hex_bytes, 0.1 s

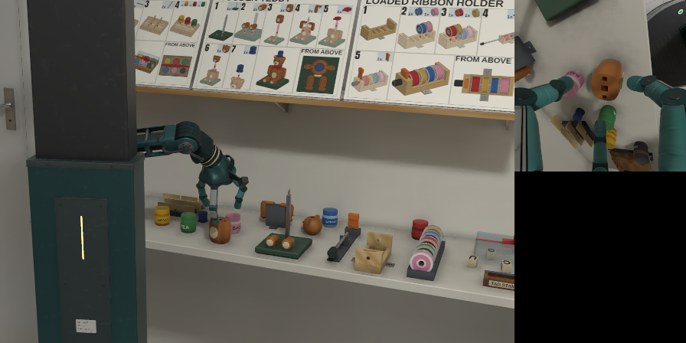R -88 546 1754, 5 95 30, -94 15 -32, 80, tips 0 -48 153, 42 24 153, -42 24 153. Base. Camera 641, 1 24 97, 100 -2 0

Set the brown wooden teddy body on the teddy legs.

81D81186880080080086280080E8007EA7FB800800800800800800800
